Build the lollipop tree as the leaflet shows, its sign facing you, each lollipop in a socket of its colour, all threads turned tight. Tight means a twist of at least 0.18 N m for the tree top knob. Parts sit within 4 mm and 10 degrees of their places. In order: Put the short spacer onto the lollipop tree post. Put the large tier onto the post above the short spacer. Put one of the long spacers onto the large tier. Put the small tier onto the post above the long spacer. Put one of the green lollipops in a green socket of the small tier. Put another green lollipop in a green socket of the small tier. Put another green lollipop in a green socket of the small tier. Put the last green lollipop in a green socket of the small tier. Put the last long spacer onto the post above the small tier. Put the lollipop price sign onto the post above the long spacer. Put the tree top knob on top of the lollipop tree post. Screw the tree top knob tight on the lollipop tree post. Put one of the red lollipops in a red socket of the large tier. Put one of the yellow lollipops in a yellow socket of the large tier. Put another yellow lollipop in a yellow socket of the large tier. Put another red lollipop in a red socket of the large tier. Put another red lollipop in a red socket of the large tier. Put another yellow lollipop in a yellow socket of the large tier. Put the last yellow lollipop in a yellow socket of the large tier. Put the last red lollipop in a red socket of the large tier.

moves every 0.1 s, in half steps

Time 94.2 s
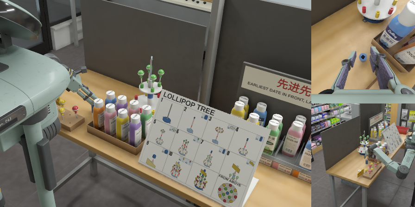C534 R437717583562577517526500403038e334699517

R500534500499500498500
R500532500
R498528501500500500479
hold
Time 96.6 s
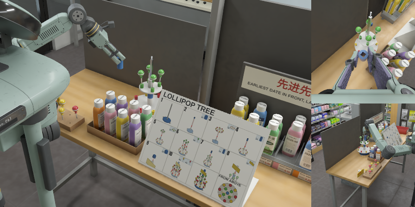C534 R469663585563577511517500401024e359660546

R569414500
R572418501501502497500
R582428499502504499500
R584450499502504499500
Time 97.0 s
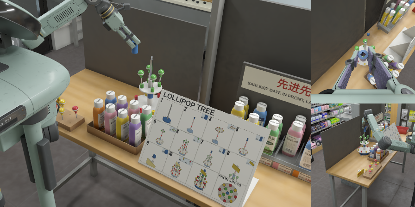C534 R485645585563577508514499401024e376647551

R582476499
R568502498501502497500
R545522499
R522530500
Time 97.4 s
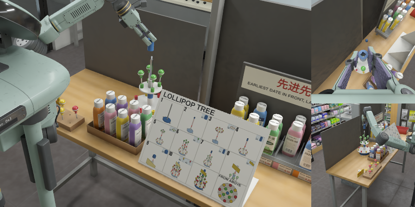C534 R500644584564577507512500401024e388643554

R506520500
hold
hold
R501514502502504499500
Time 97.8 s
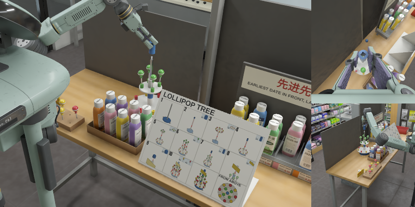C534 R501647584564576507512500401024e388645554

R501528502
R499534503500502500500
R498532501
R500536500
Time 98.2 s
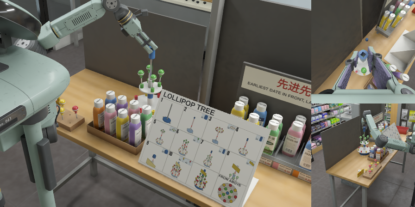C534 R501653584564576506510500400024e386649555

R500540500
R500556500
R500574500
R500578500
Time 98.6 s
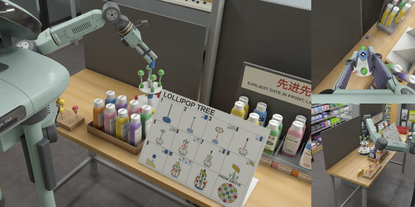C534 R501666584564576507510500400024e383655556

R498572501
R500554500
R500534500
R499518498
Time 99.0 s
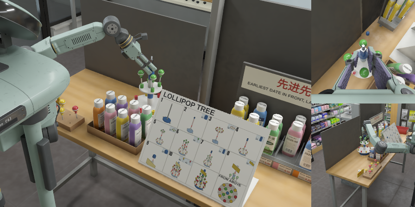C534 R501678584564576506510500400024e380661557

hold
hold
hold
R500500500500500500510
R500500500500500500508
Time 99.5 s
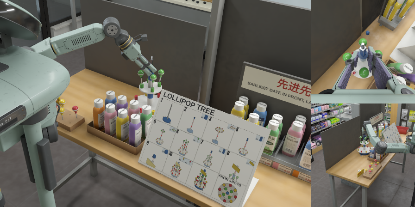C534 R501678584564576506510500400024e380661557

hold
hold
hold
hold
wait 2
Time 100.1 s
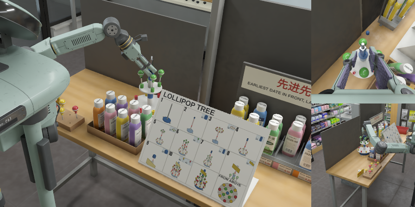C534 R501679584564576506510500400032e380661557

R494482500
R485464500500500500511
R480464497501502502500
R475476497501504502500
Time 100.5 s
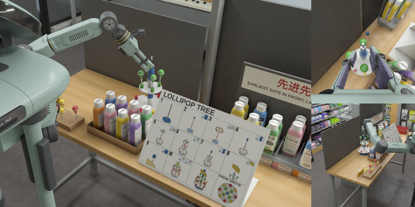C534 R498672584564577506509501400040e379659556

R453492495499510503500
R429502494498518505500
R410512497499522507500
R399520502499524509500
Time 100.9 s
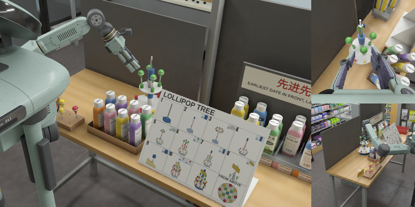C534 R481673583561579498496500400044e370663553

R397526507499524509500
R398532513499522507500
R402536520499520507500
R404540524500520506500
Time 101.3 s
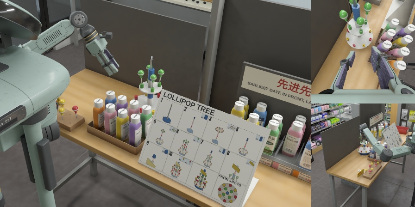C534 R459680587556582488480500402044e360670548

R403546526500520506500
R405548527500520506500
R405546527502518506500
R407544527502518506500
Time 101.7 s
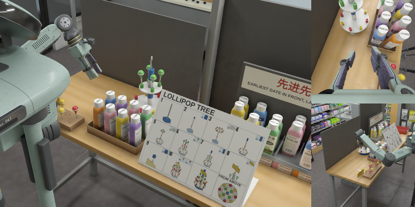C534 R438690592551584482466500406044e353678544

R405546527500518504500e475508480
R406546525500518504500e472488474
R403546526502518506500e472472474
R405546526502516506500e478466479
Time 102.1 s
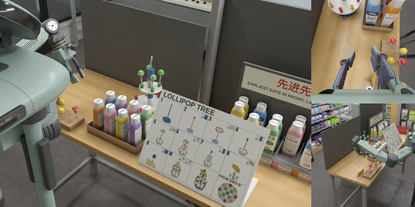C534 R418700598546585475453500411044e348677539

R406544525501516504500e484476483
R406546523503516503500e489482489
R408544522503516503500e493480492
R412544523501516504500e499476498
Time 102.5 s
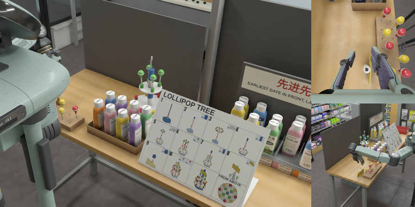C534 R397710603542586471443500418044e345672536

R430534520501512502500e503484503
R450530514503508501500
R475528508
R493530503501502502500
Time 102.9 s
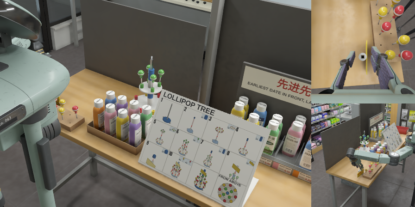C534 R388717606540586470439501421044e345672536

R500518500
hold
R500500500
hold
R500502500
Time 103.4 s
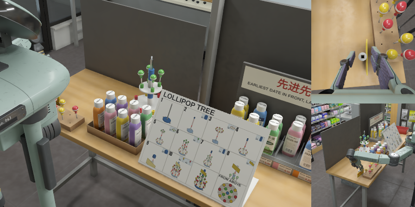C534 R388719606540587469438500421044e345673536

R500512500
R500524500
R500532500
R500534500
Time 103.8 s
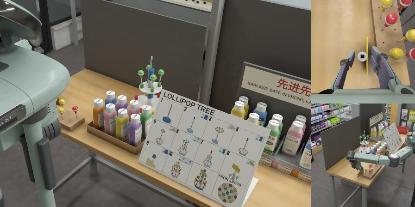C534 R388724606540587469438500421043e345675536

R500532500
R500526500501500502475
R500514500
hold
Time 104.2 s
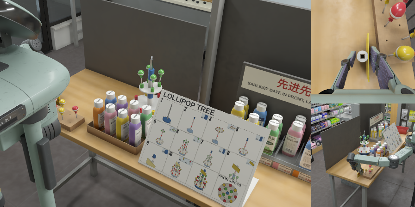C534 R388728606539587469438500421036e345678536

hold
hold
hold
hold
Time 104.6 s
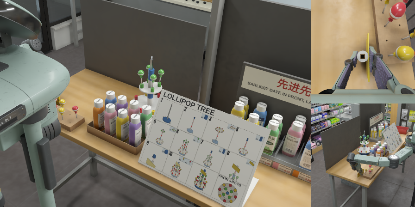C534 R388728606539587469438500421027e345678536

hold
R502484499
R506468500
R523458497499498498500
